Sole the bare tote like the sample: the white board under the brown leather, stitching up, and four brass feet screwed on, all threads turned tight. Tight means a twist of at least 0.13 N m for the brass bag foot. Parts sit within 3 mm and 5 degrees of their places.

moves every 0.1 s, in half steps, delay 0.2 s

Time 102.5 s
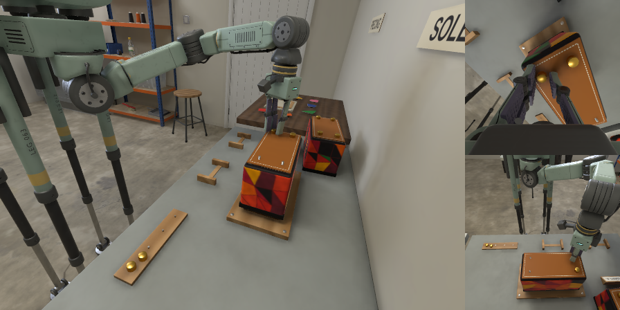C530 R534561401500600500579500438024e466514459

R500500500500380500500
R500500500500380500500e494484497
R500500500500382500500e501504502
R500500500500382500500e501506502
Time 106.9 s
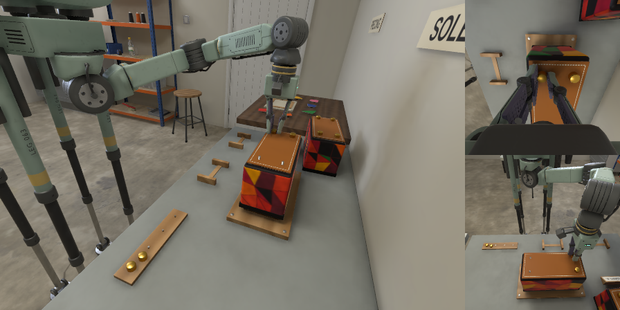C530 R534561401500600500589500454016e468522459

R500500500500518500500
R500500500500506500500
hold
hold
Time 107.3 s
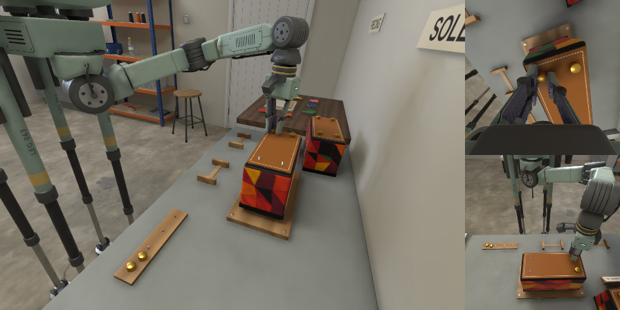C530 R534561401500600500576500436015e468520459

R500500500500528500500
R500500500500556500500
R500500500500580500500e498496501
R500500500500592500500e496486500
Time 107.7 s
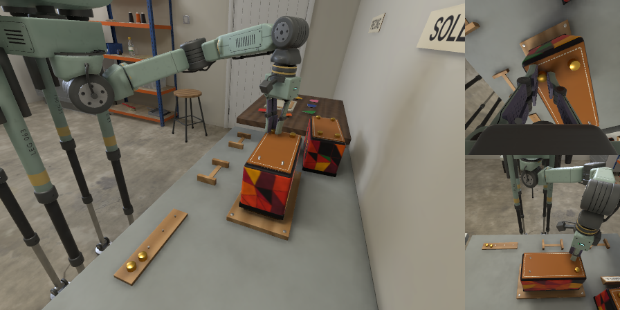C530 R534561401500600500562500421016e468521459

R500500500500590500500
R500500500500572500500
R500500500500554500500
R499498498500534500500
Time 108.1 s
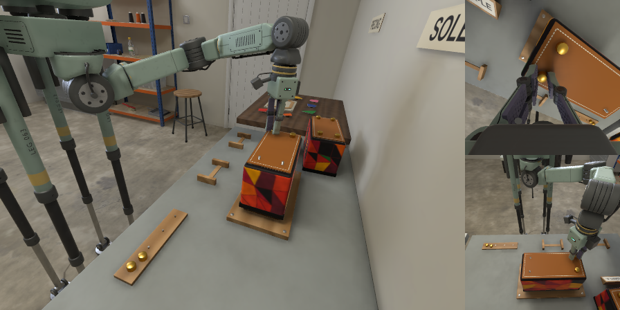C530 R534561401500600500511500401016e468520459

R499498498500518500500
hold
hold
R500498500500500500510
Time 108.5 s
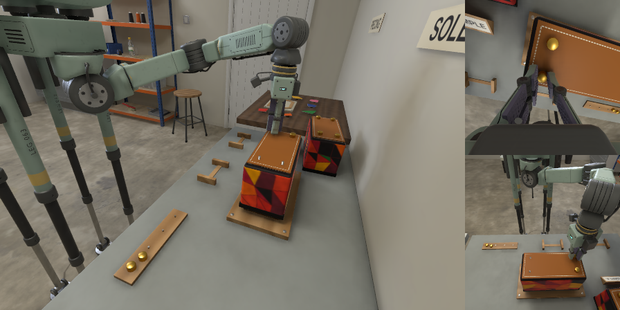C530 R534561401500600500489500401015e468521459

hold
hold
hold
R500502500
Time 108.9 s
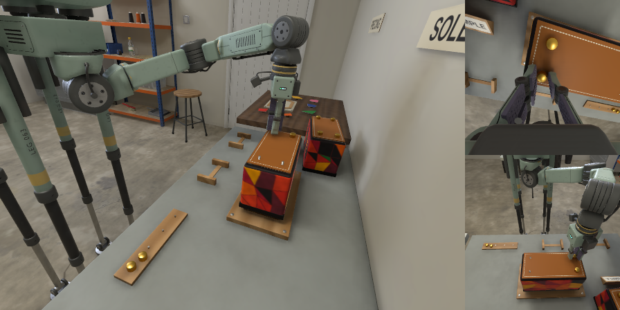C530 R534561401500600500489500401023e468521459

hold
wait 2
R494482494500496500500
R487468485500490500500
R465468463500482500500
